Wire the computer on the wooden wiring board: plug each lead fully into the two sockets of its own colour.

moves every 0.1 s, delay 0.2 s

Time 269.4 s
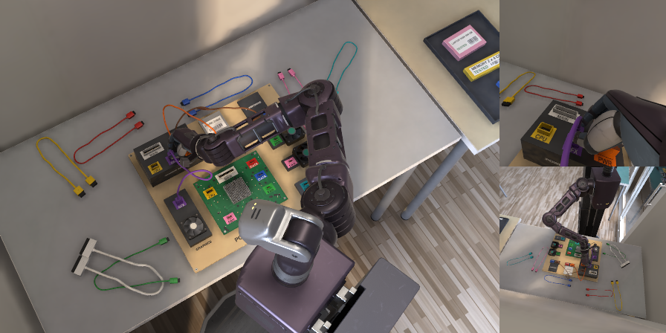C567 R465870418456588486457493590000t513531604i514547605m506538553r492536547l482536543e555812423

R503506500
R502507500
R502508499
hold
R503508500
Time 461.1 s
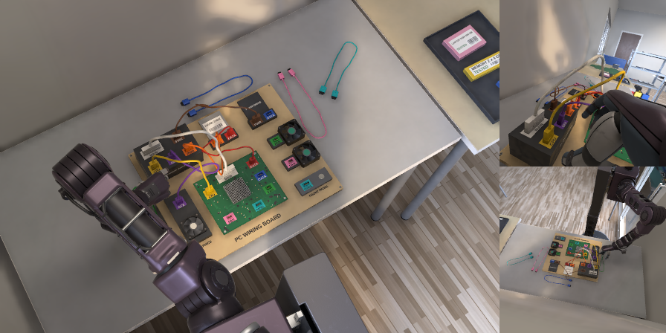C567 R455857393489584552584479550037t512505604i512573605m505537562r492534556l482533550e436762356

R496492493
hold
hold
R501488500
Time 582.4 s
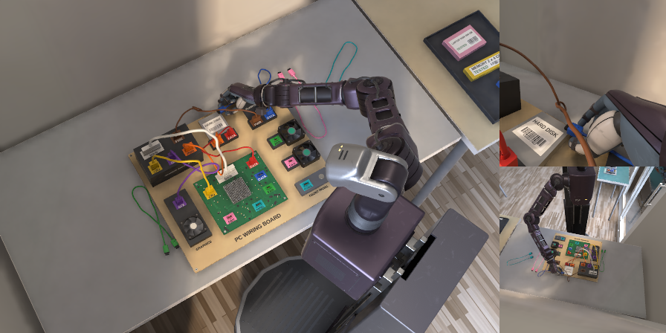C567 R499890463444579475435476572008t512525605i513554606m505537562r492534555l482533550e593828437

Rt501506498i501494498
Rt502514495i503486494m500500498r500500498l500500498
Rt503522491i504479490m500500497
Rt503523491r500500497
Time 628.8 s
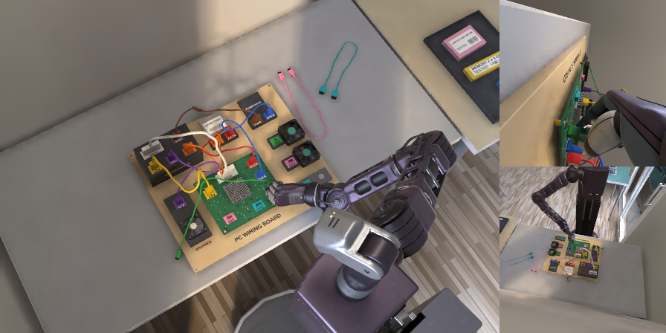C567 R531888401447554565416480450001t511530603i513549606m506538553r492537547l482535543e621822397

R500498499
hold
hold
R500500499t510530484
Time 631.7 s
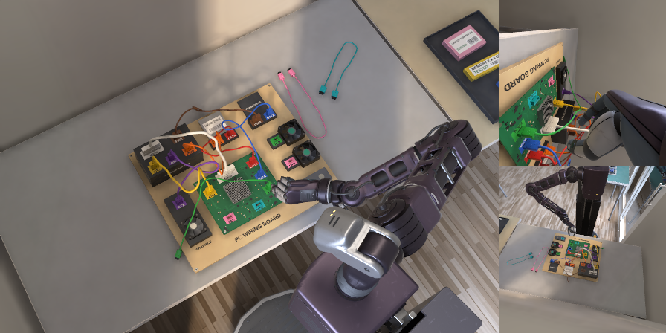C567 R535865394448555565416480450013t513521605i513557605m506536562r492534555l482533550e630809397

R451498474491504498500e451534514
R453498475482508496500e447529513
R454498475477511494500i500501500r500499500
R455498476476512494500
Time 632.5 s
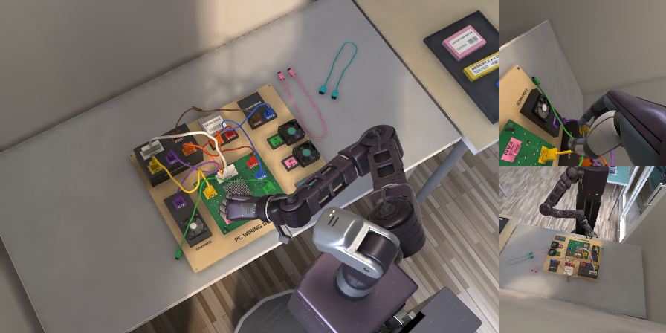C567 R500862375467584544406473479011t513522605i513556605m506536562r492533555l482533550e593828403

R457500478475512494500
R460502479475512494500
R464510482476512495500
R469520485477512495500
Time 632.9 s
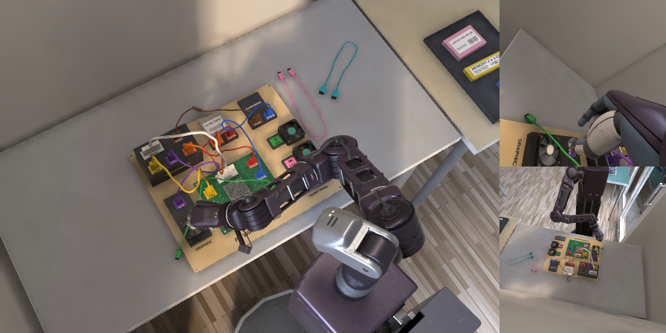C567 R482862365481597515402480505011t513522605i513556605m506537562r492533555l482533550e569833399

R479533490482510496500e489513483
R489542494487507497500
R496539498494503499500
R500529499
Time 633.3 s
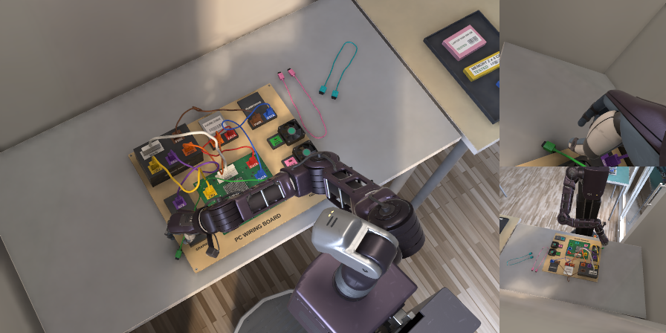C567 R471872359489599488404492525011t513522605i513556605m506537562r492533555l482533550e559838391

R501516499500500501500
hold
R500501500
hold
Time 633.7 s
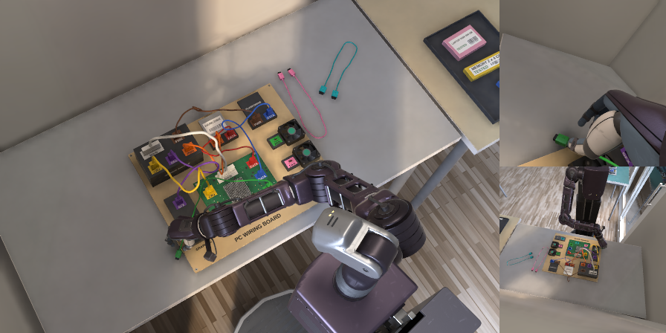C567 R471883358488598485404493527011t513522605i513556605m506537562r492533555l482533550e561842387

R500501499
R498505496500500499500
R496511493
R495519492499501498500
R496523493498501497500
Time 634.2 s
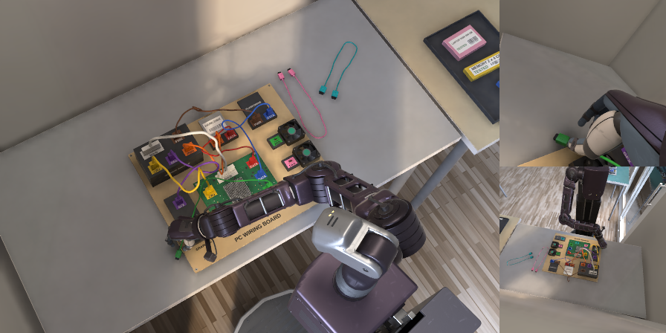C567 R471884358489598485404493527011t513522605i513556605m506537562r492533555l482533550e560843386

R498520497
R499514500500501499500
R498507503501503500500
R497503505500506500500
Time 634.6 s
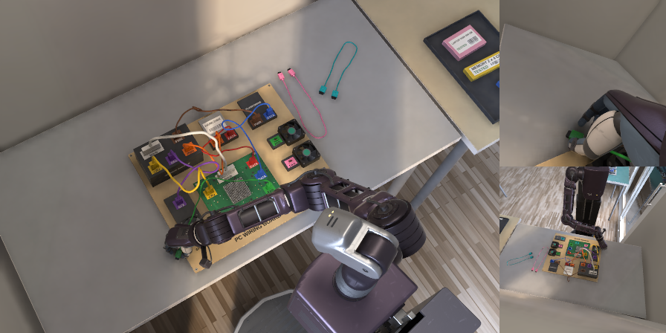C567 R469893356492598483404497528011t513523605i513556605m506537562r492533555l482533550e558845382

R496500505500507500500t498498500
R497499505500507500500
hold
hold
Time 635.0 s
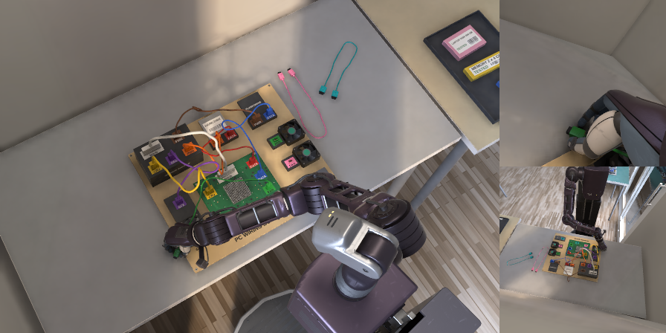C567 R468894357491598483406497534010t514523605i513556605m506537562r492533555l482533550e558846380

Rt498500500
hold
hold
Rt498499499
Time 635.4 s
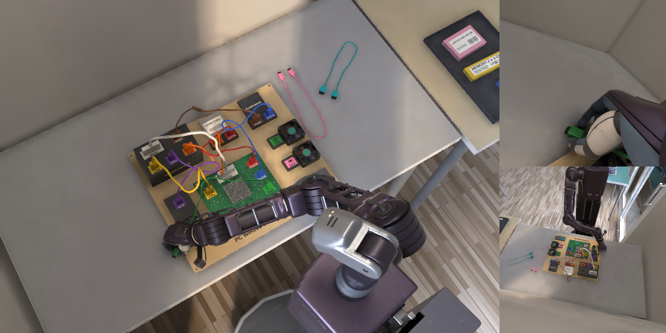C567 R468894358490598484407497538011t513522605i513556605m506537562r492533555l482533550e558847380

hold
R501500500
Rt498499500
hold
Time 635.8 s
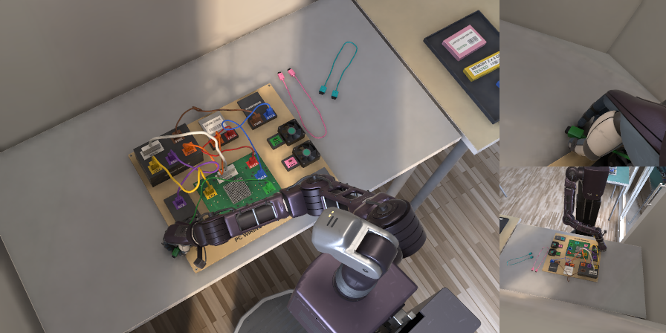C567 R468894358490598484407497538011t513523604i513556605m506537562r492533555l482533550e558847380

hold
R501500500501505502500t498498501
R501500501502508503500
R502500501502506503500
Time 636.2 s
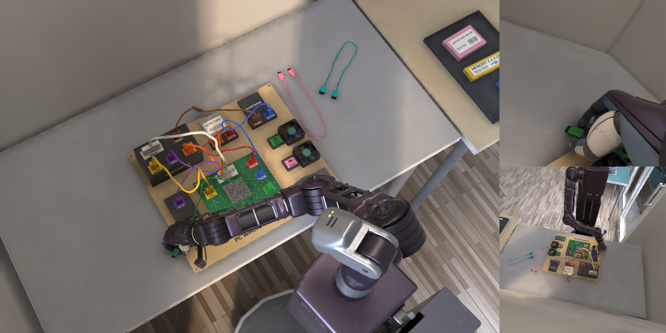C567 R468894358490598484408497538010t513523604i513556605m506537562r492533555l482533550e558847379

R501501500
R500501500500501500500t497498500
Rt497497500
hold
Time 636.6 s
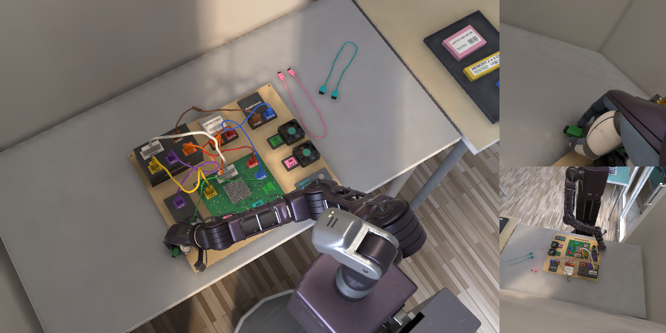C567 R468894359485598487411493545010t513523604i513556605m506537562r492533555l482533550e559849377

Rt498503500i500495500
Rt499504500
Ri500495500
Rt500504500i501495500
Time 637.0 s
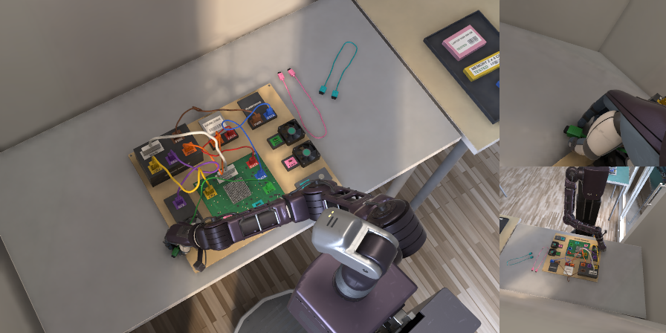C567 R468894359486598486411493545007t513525604i513553605m506537562r492533555l482533550e559849377

R500500499t500499500i501495500
Rt500504499i501495498
Rt501512496i502488495m500500498r500500498l500500498
Rt502520493i503482492m500500497l501500498
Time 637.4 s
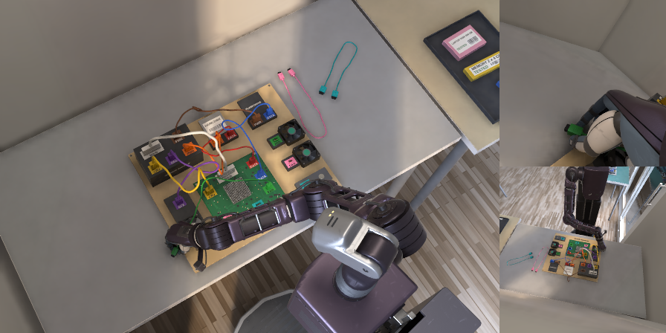C567 R468894359486598486411493545005t513526605i513550606m506537562r492533555l482533550e559849377

R500499499t502521492i503482492r500500497
R500497499m500500497l501500498e499497504
R499494498i503482492m500500497r500500498
R499489498r500500498l500500498
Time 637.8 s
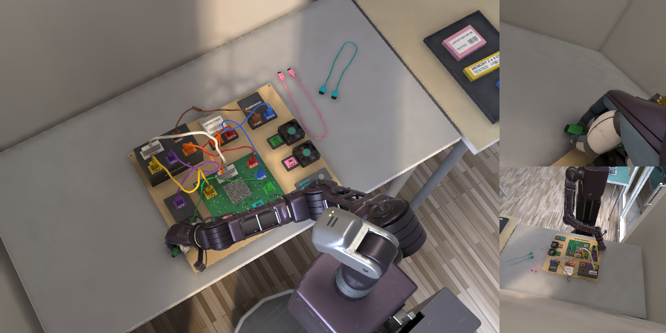C567 R468893359486598486411493545002t513528604i515549605m506537559r492533553l483533548e559848378

R499486498m500500497r500500498l500500498
R500490499
Rt503520492m500500497r500500498l500500498
hold
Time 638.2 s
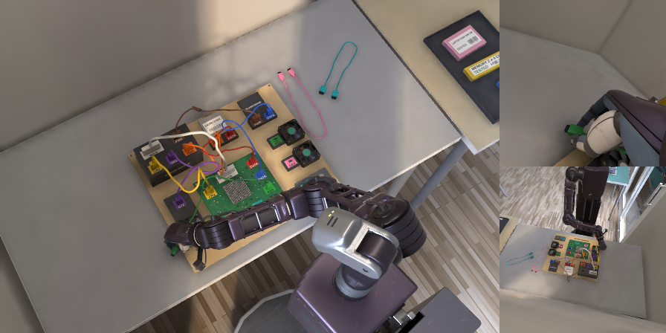C567 R468889358486598486411493545002t512528604i513549605m506537556r492533551l482533546e559847379

hold
R500488498503498500500m500501498r500501499l500501499
R501477497507495500500
R503473497512492500500
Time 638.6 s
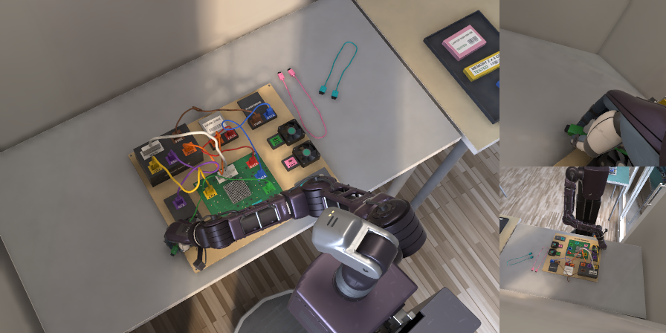C567 R468889358486598487411493545002t512528604i513549605m506537554r492533549l482533544e559847379

R504475499516490500500r499501499l500501499
R506478501517489501500
R507481503518488501500
R508483505518488500500e499486516
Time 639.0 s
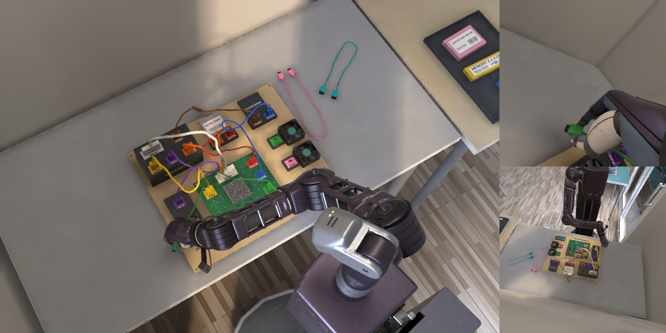C567 R470877358485599506406484530003t512528604i514549605m506538552r491535548l482534543e557843383

R508484505518489500500t504520492r500501499l500501500
R509485507518489500500
R510486507517488500500
R511486508518488500500
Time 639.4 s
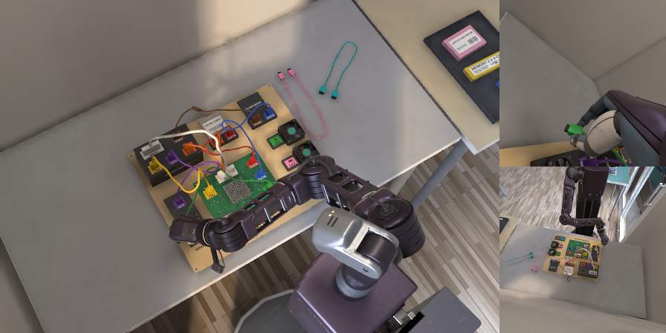C567 R473870362482594529403478508003t513528604i514549605m506538552r491535547l482535543e557838390

R512487509518489500500
R512488510518489500500
R513489510518489500500
R514490512518488500500
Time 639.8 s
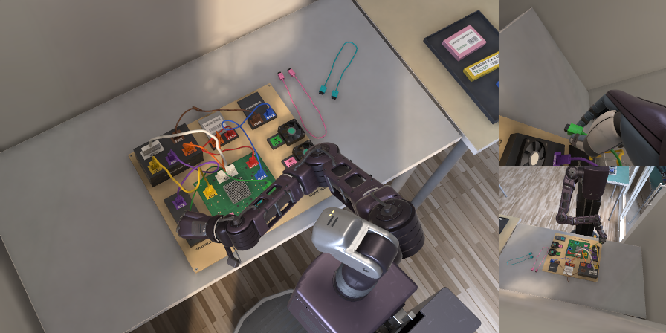C567 R477865366476585546403478489003t514528604i514549605m506538552r491536547l481535543e560834394

R515491513517488500500
R517492515518489500500e519483518
R519491517518489501500e523481518
R522491521516489500500
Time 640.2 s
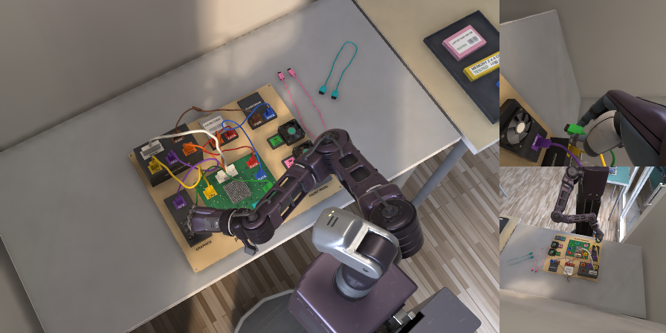C567 R484860373465569563408485465003t514528604i514549605m506538552r491536547l481535543e567827402

R524491523514491500500
R522492522510494500500
R517494517506497500500
R509497509
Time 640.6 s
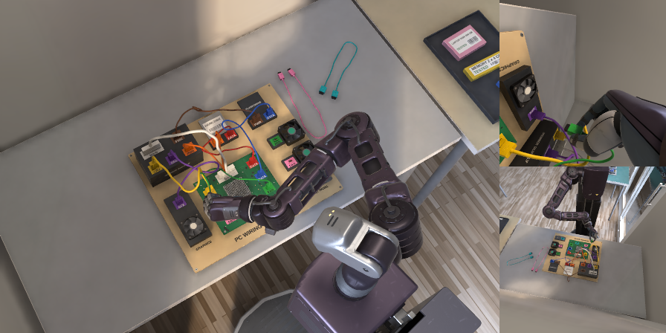C567 R492856381456556570413492452003t514528604i514549605m506538552r491536547l481535543e577821408

R503499503
R500500500500500500500
R499500499
B500499500
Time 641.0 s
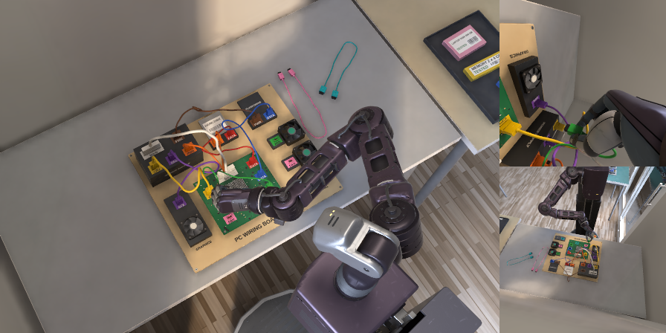C567 R496855385455554571414493450003t514528604i514549605m506538552r491536547l481535543e585818410

B501493500
B503481500
B504468499
B505457499
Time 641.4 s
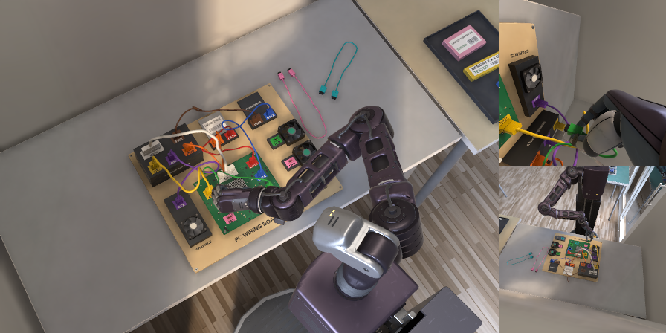C567 R497854387455554571414494450003t514528604i514549605m506538552r491536547l481535543e587818412

B507449499
B507445499
B507445499
B507450500
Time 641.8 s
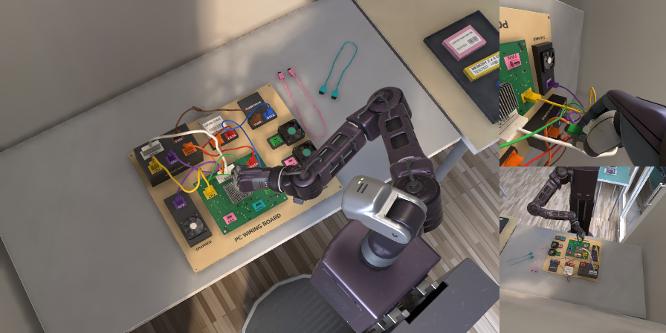C567 R510855401455554571413493450003t514528604i514549605m506538552r491536547l481535543e597818423

B506457500
B504468499
B502480499
R499499497
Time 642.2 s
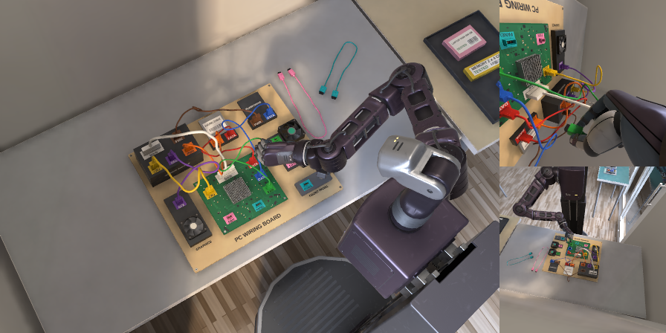C567 R525855419455554571413493450003t514528604i514549605m506538552r491536547l481535543e613818442

hold
hold
hold
hold
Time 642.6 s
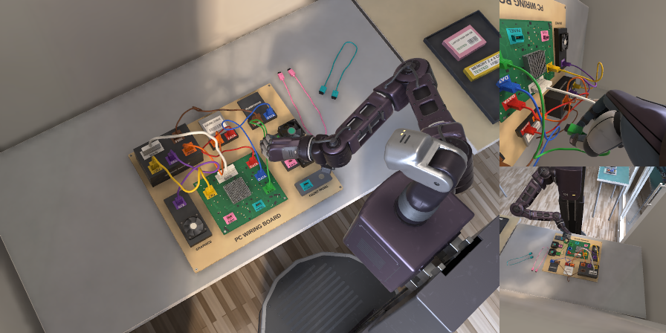C567 R526855419455554571413494450003t514528604i514549605m506538552r491536547l481535543e615818443

hold
hold
hold
hold
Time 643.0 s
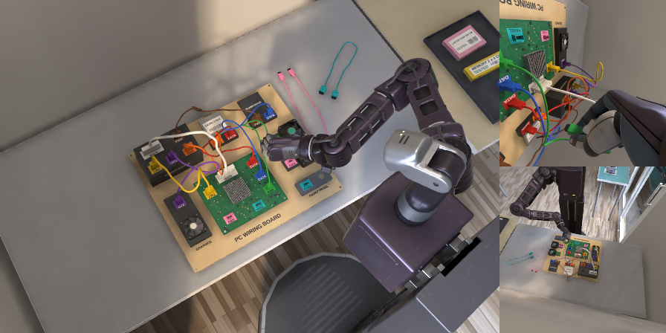C567 R526855419455554571413493451003t514528604i514549605m506538552r491536547l481535543e615818443

hold
R506505508
R513510517
R518517524501498499500
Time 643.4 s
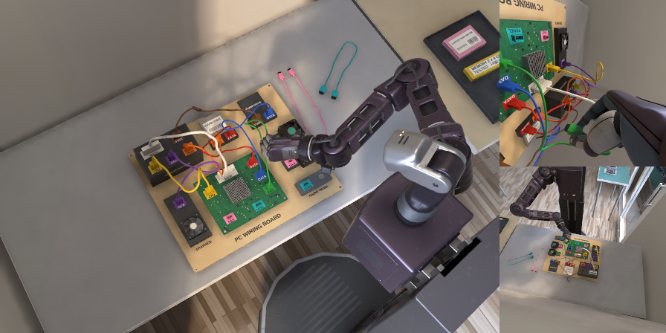C567 R527855420455554571413493451003t514528604i514549605m506538552r491536547l481535543e617818443

R519523528502497499500
R516530529502497499500
R511534527502498499500
R506537520501498499500e507509494
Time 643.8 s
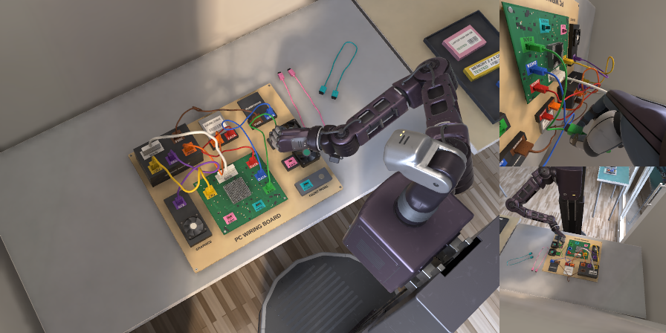C567 R534863430454553571415495448003t514528604i514549605m506538552r491536547l481535543e626816443

R502536513
R499530506
R499522501
R499512499
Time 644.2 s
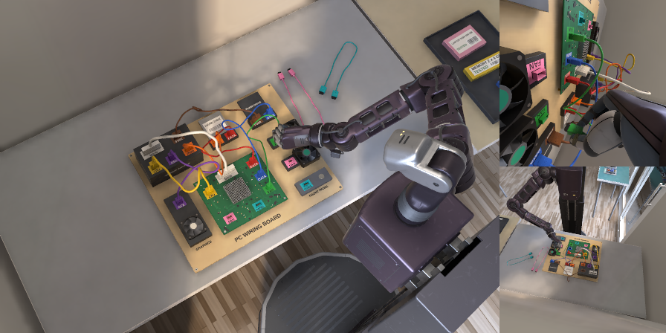C567 R536878438453553571416496446003t514528604i514549605m506538552r491536547l481535543e631820440

hold
hold
hold
hold
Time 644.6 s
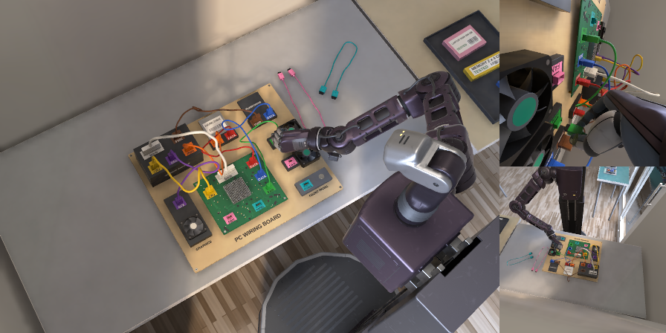C567 R536882438453553571416496446003t514528604i514549605m506538552r491536547l481535543e630824438

hold
R499499499
hold
hold
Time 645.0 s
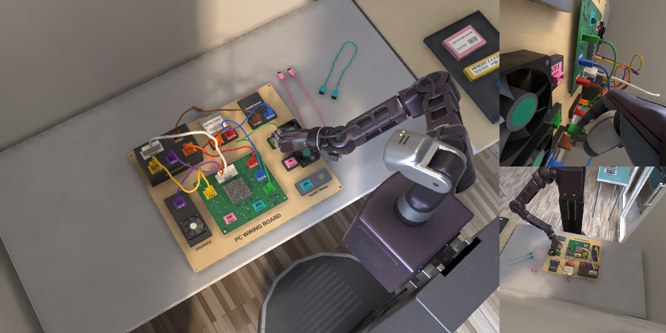C567 R536882438453553571416496446003t514528604i514549605m506538552r491536547l481535543e630824438

hold
hold
hold
R499503498498501496500
R499505498496501493500
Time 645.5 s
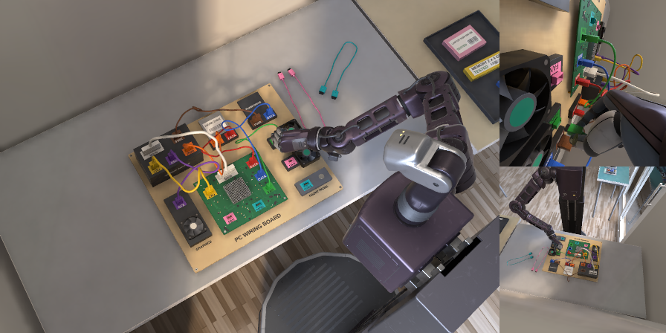C567 R536882438453553571416496446003t514528604i514549605m506538552r491536547l481535543e630824438

R499505498497501494500
R500504499
R500505499
R500506499
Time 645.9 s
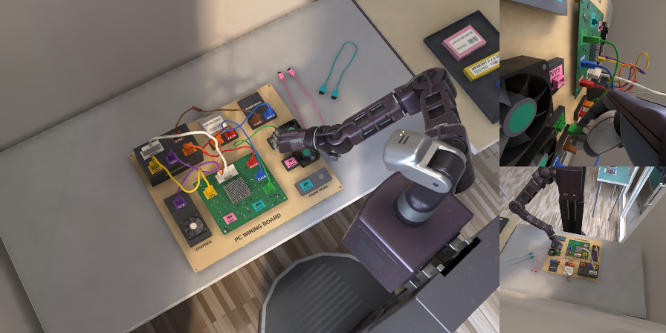C567 R535884438457558569415500447003t514528604i514549605m506538552r491536547l481535543e627822440

hold
hold
hold
hold
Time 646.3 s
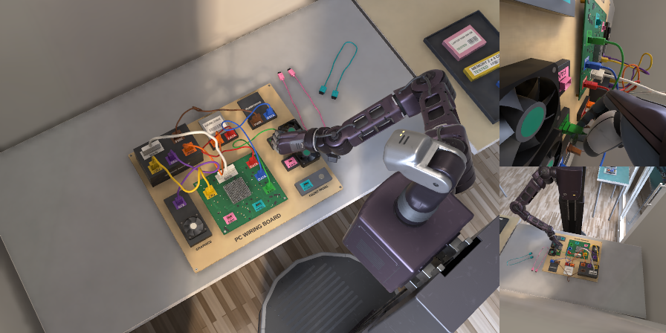C567 R536886438458558569415500447003t513528604i514549605m506538552r491536547l481535543e627823439

R500502500499500501500t504528486i505474486
R500503500497500502500t504532483i506471483
R501504500496500503500t505533483i506470483r500501500
R501505500496500502500t506532483i507469482
R501506501496500502500
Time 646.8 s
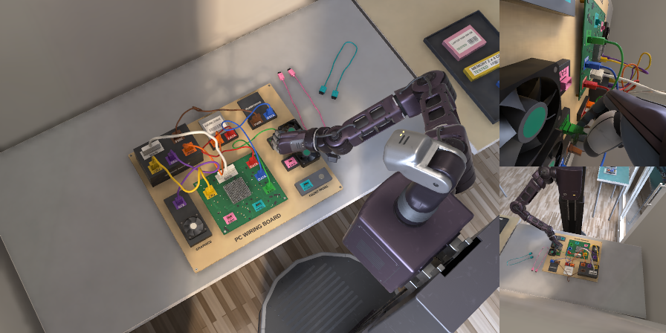C567 R536886438456559568415497447002t512529604i513549605m506538552r491536547l481535543e628824438

R501507501496500502500
R502507501496500502500
R502508501496500502500
Rt511530484i507467481
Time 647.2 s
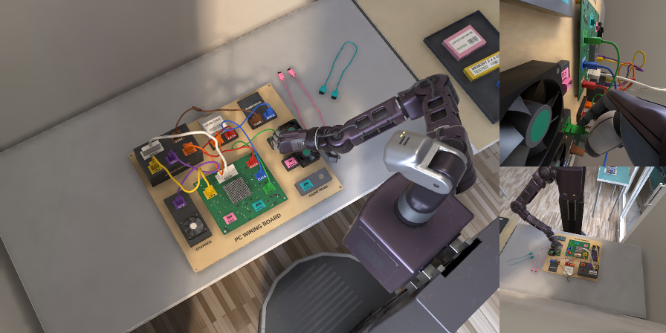C567 R536887438454561565415492447001t509530603i513550605m506538552r491536547l481536543e630826437

hold
R501507502
hold
R501507502499500499500t513529484i508467480
